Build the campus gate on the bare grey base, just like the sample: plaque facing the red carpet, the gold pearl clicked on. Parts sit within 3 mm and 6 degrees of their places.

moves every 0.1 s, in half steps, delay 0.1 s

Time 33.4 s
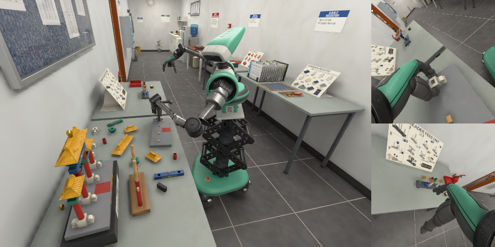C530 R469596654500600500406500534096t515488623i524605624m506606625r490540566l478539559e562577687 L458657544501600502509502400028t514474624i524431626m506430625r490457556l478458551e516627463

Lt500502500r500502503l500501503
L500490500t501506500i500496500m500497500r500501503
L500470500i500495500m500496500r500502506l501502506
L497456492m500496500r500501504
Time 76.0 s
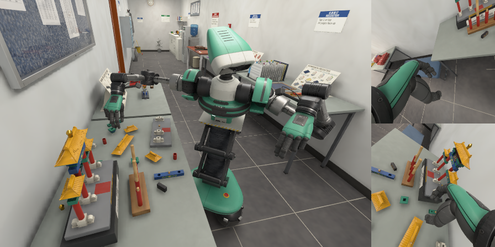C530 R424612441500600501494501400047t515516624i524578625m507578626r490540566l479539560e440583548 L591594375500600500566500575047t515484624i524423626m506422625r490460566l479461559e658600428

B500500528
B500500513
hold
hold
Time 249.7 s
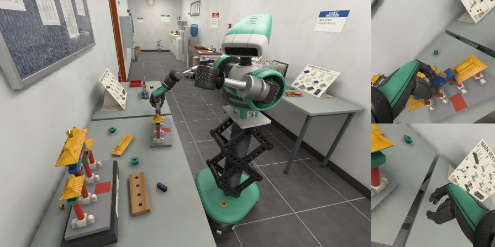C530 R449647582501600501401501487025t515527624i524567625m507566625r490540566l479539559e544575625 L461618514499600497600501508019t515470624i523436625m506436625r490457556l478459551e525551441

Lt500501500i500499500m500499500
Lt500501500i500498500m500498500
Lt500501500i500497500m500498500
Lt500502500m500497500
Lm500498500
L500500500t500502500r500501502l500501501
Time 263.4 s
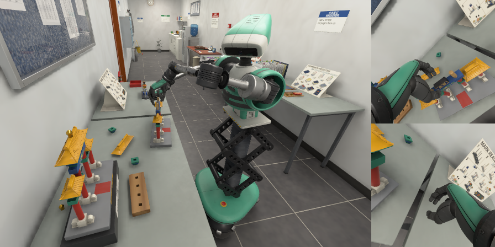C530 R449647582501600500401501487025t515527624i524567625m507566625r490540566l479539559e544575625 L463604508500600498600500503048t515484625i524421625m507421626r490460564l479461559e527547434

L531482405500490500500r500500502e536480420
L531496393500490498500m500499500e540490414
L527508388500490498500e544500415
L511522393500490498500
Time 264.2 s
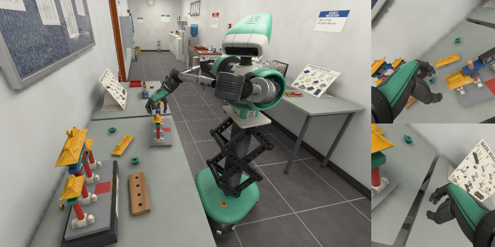C530 R449647582501600501401501487025t515527624i524567625m507566625r490540566l479539559e544575625 L466609468500600499599500516058t515490625i524417625m507417626r490460566l479461559e541548405

L446568425500490500500
L446568427500490500500
L446566427500490500500
L446568427500490502500
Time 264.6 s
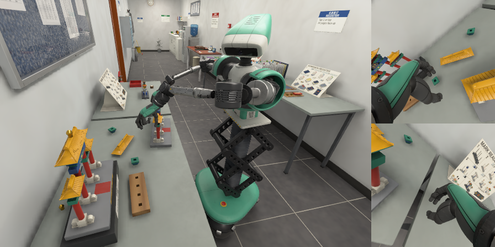C530 R449647582501600501401501487025t515527624i524567625m507566625r490540566l479539559e544575625 L455623453501600499597499523058t515490625i524417625m507417626r490460566l479461559e541555402

L446568427500490502500
L450570432500490502500e484538514
L455570440500492502500e484536518
L463566453500492502500e484536520
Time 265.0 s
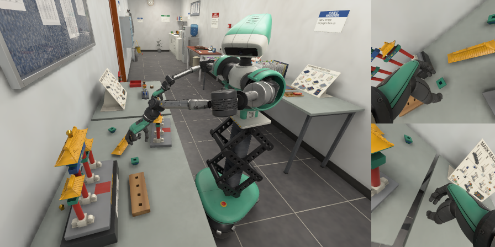C530 R449647582501600501401501487025t515527624i524567625m507566625r490540566l479539559e544575625 L444637439501600499596499529058t515490625i524417625m507417626r490460566l479461559e539563404

L474562467500494502500e486536520
L484552482e492526515
L493538493e493520511
L498524500
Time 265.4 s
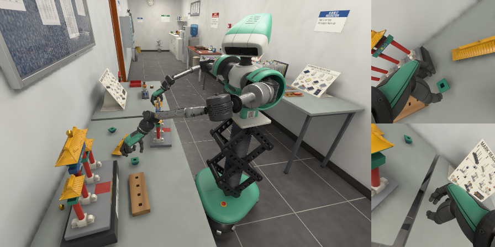C530 R449647582501600501401501487025t515527624i524567625m507566625r490540566l479539559e544574625 L439649433501600499595499532058t515490625i524417625m507417626r490460566l479461559e536570407

hold
hold
hold
L502516500500498500500
L502532500
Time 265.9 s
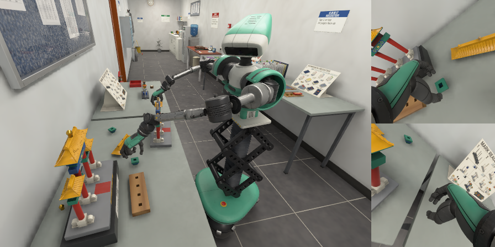C530 R449647582501600501401501487025t515527624i524567625m507566625r490540566l479539559e544575625 L439651433500600499595500532058t515490625i524417625m507417626r490460566l479461559e535572408

L502542500502498500500
L500536500t500497500i500503500m500503500
L502528500i500502500m500502500
L500516502t500492499i500504500m500504499r500500499l500500499
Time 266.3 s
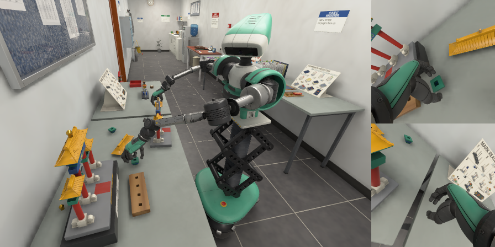C530 R449647582501600501401501487025t515527624i524567625m507566625r490540566l479539559e544575625 L439659433500600500594500533055t515488625i524418625m507418626r490460566l479461559e535576410

L500508500t500499500i500501500m500501500r500500501l500500501
L500502500t500494499i500504500m500504499r500500499l500500499
Lt500502500i500500501m500500501r500500501l500500501
Lt500499500i500502500m500502500
Lt500494500i500507500m500507500
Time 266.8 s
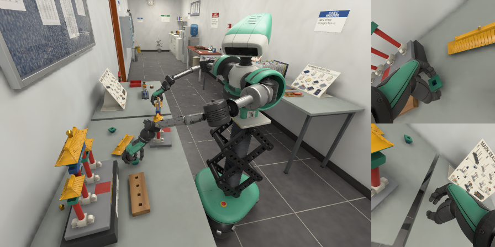C530 R449647582501600501401501487025t515527624i524567625m507566625r490540566l479539559e544575625 L439661433500600500594500533046t515483624i524421626m506422625r490460565l478461559e535577410

Lt500489501i500513500m500512500
Lt500499500i500502500m500502500
Lt500495499i500501499m500501499r500500499l501500499
Lt501488497i499503498m500503498r500500497l501500497
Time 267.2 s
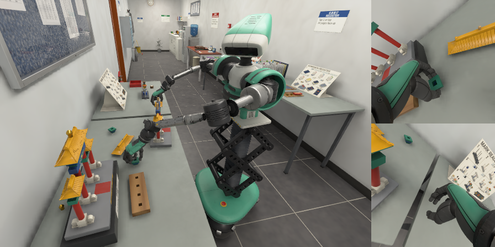C530 R449647582501600501401501487025t515527624i524567625m507566625r490540566l479539559e544575625 L439661433500600500594500533037t515480625i524428626m507428626r490460566l478461560e535577410

Lt501485497i499507499m499506498
Li499507499r500500497l501500497
Lt501486497i499509499m500508498r500500497l501500497
Lm500509498r500500497
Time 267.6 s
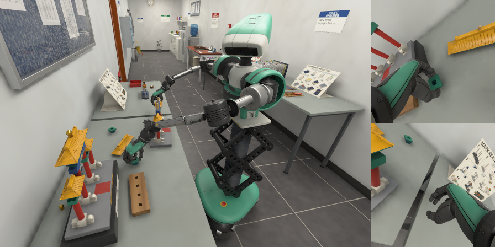C530 R449647582501600501401501487025t515527624i524567625m507566625r490540566l479539559e544575625 L439661433500600500594500533035t515477624i524428625m506427625r490460563l479461557e535577410

Lt501485497r500500497l500500498
L500494500m500508498r500500497l500500498
L500472500
L500444500r499499498l500499498
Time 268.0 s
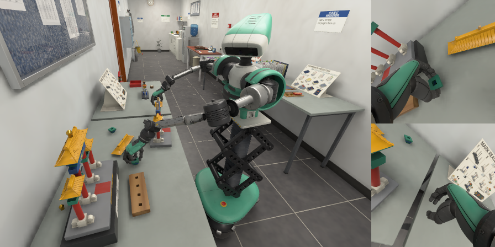C530 R449647582501600501401501487025t515527624i524567625m507566625r490540566l479539559e544575625 L439661433500600500594500533034t515478624i523428626m506428625r491460560l479461554e535577410

L503418506e506452483
L506402515500502500500
L511398529500506500500r500499499l500499499
L517404544500508498500
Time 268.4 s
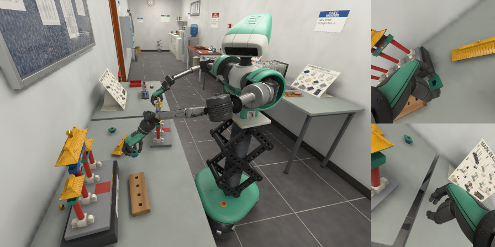C530 R449647582501600501401501487025t515527624i524567625m507566625r490540566l479539559e544575625 L439646434500600500594500533034t515478624i523429626m507429625r490459557l479460552e536569407

L521412563500510498500e504452498
L525422575500510498500r500499499l500499499
L528430586500510500500
L532436588500510500500
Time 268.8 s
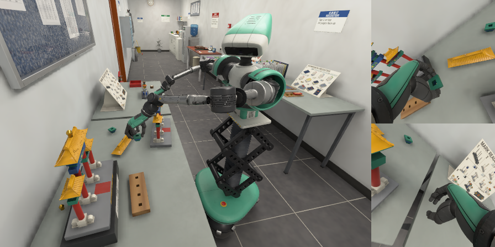C530 R449647582501600501401501487025t515527624i524567625m507566625r490540566l479539559e544574625 L443629444500600500596500528034t515478624i523429626m507429625r490459557l478459551e538559406

L532438590500510498500
L532438588500510498500e489462527
L532438590500510498500
L530436590500510500500
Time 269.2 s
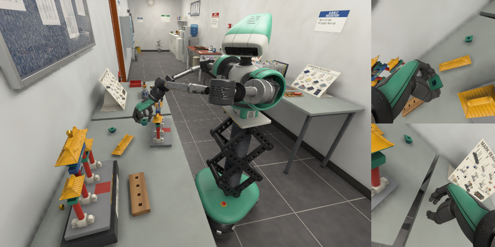C530 R449647582501600501401501487025t515527624i524567625m507566625r490540566l479539559e544575625 L450615464500600500598500521034t515478624i523429626m507429625r490458556l478458551e536553409

L532438590500510500500
L530440588500510500500
L530444584500510498500
L527452580500508498500e489472543
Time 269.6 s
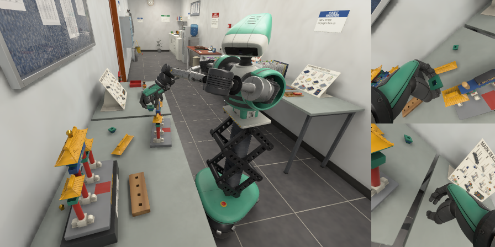C530 R449647582501600501401501487025t515527624i524567625m507566625r490540566l479539559e544575625 L456604480500600499599501515034t515478624i523429626m507429625r490458556l478458551e534547416

L524472569500506500500e489480539
L519492557500506500500e490488533
L512510534
L506522515
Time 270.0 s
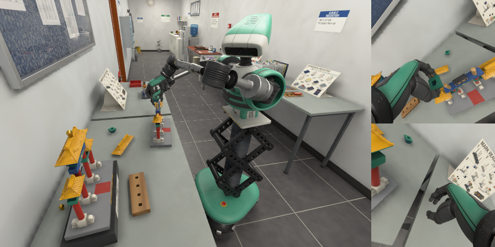C530 R449647582501600501401501487025t515527624i524567625m507566625r490540566l479539559e544575625 L462596496500600499600500509034t515478624i523429626m507429625r490458556l478458551e531543424

L502520502
L500508500
L500500500
hold
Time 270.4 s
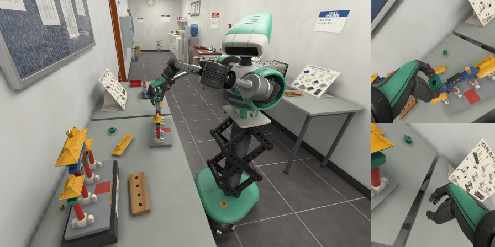C530 R449647582501600501401501487025t515527624i524567625m507566625r490540566l479539559e544574625 L463599498500600499600500508034t515478624i523429626m507429625r490458556l478458551e531544425

hold
L500502500500498500500
L500506500
L500510500500498500500
L502510500
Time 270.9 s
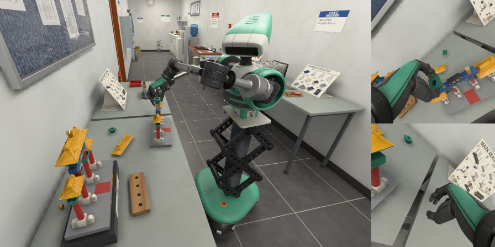C530 R449647582501600501401501487025t515527624i524567625m507566625r490540566l479539559e544574625 L463600498500600499600500509034t515478624i523429626m507429625r490458556l478458551e530544426

L502510500
L500510498
L500508498
hold
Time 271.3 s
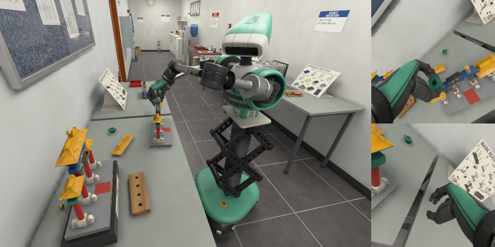C530 R449647582501600501401501487025t515527624i524567625m507566625r490540566l479539559e544574625 L463602498500600499600500509034t515478624i523429626m507429625r490458556l478458551e530545426

hold
hold
L500514500
L500528500498500500500
L500534500
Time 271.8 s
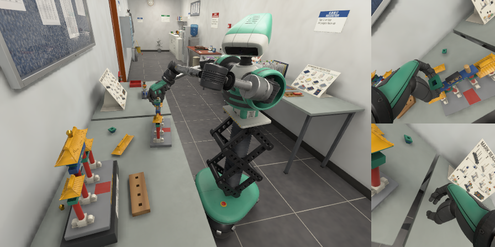C530 R449647582501600501401501487025t515527624i524567625m507566625r490540566l479539559e544574625 L463604498500600499600500509034t515478624i523429626m507429625r490458556l478458551e530546425

L500528500
L500520500
L500512500
L500506500500500502500
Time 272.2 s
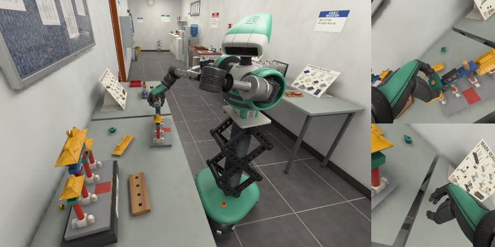C530 R449647582501600501401501487025t515527624i524567625m507566625r490540566l479539559e544574625 L463610498500600498600500509034t515478624i523429626m507429625r490458556l478458551e529548426

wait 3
Lt501492498i500504499m499504499
Lt500501500i500501500m500501500
Li500499500m500499500
Lt500501500i500498500m500498500
Lt500501500i500497500m500497500
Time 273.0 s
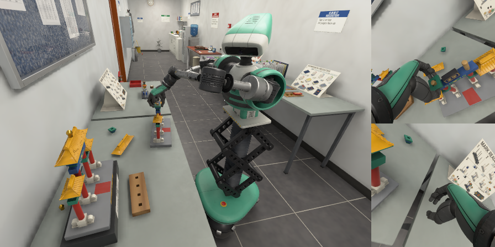C530 R449647582501600501401501487025t515527624i524567625m507566625r490540566l479539559e544574625 L463610498500600498600501509037t515480624i524428626m506428625r490458556l478458551e529549426

Lt500502500i500497500m500497500
Lt500503500i500497500r500500501l500500501
Lr500500503l500502504
Lr500501503l500501503
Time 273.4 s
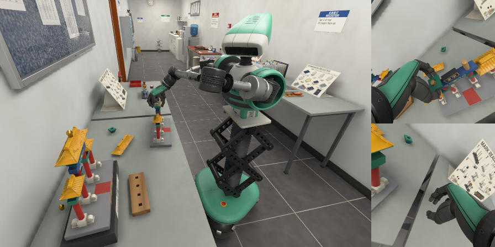C530 R449647582501600501401501487025t515527624i524567625m507566625r490540566l479539559e544574625 L463610498500600498600501509042t515482624i524424626m506424625r490458556l478458551e529549426

Lr500501506l500501504
L500484500t500504500i500496500m500496500l500500503
Re500502500 L500460500l500500503e506478501
L500442500t501495500i500505500m500505500r500501504l501501504e508470503
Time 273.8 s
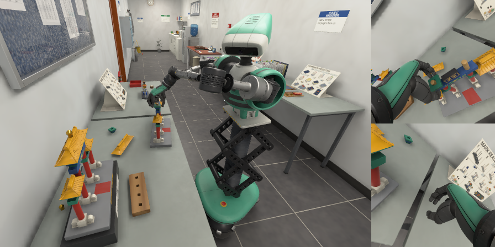C530 R449647582501600501401501487025t515527624i524567625m507566625r490540566l479539559e544574625 L463610498500600498600500509046t514484624i524422626m506423625r490459562l478460556e529549426

L500438500t501494500i500505500m500505500e508472503
L500452498i500506500m500505500l501501502
L500474498t500496500i500505500m500504500
Lt500496500
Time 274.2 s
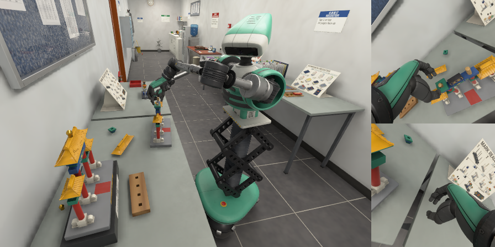C530 R449647582501600501401501487025t515527624i524567625m507566625r490540566l479539559e544575625 L462598498499600498600501509039t515480624i524426626m506426625r490460566l479461560e530543426

Lt500499500m500501500
Lt500494499i500504499m500504499r500499499l500500499
Lt500499500i500501500m500501500r500499500 B502500500
Ll500501500 B506500500
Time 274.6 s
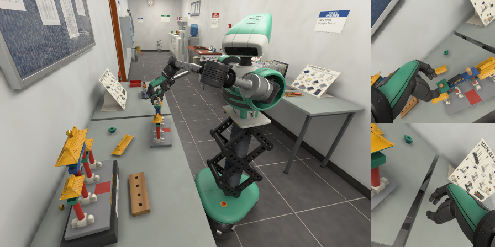C530 R449647582501600501401501487025t515527624i524567625m507566625r490540566l479539559e544575625 L462598498500600498600501509031t515476624i524431625m506430625r490460566l479461560e531543426

Li500498500l500500501 B513501500
Li500499500 B520501500
B527501500
B532501500
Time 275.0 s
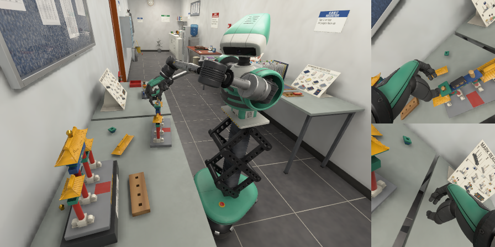C530 R445647580501600500401501487025t515527624i524567625m507566625r490540566l479539559e540575623 L459597497499600498600501509031t515476624i524430625m506431625r490459566l479461560e526543425

B536502500
B538502500
B540502500
B541502500
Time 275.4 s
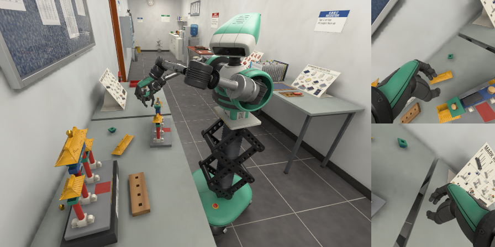C530 R431647577501600500401501487025t515527624i524567625m507566625r490540566l479539559e526575620 L444598493500600498600501509031t515476624i524430626m506431625r490459566l479461560e512543421

B540502499
B537502499
B533502500
B528502500
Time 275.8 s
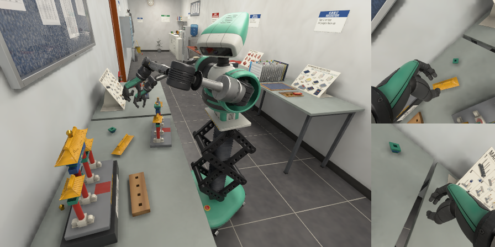C530 R415647572502600501401502487025t515527624i524567625m507566625r490540566l479539559e511575615 L428598489500600498600500509031t515476624i524430626m506431625r490459566l479461560e497543417

B522501500
B515501500
hold
hold
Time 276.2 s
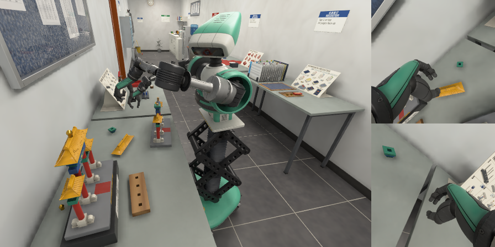C530 R406647570502600501401502487025t515527624i524567625m507566625r490540566l479539559e502575613 L419598486500600498600500509031t515476624i524430626m506431625r490459566l479461560e488543414

hold
hold
hold
hold
